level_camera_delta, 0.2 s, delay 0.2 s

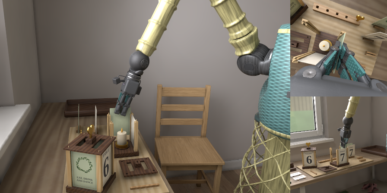R -97 347 1020, -33 94 -9, -24 0 97, 1. Base. Camera 1275, 1 26 96, 100 -3 0

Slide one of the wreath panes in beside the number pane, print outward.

R500527500500500500499 B500500500
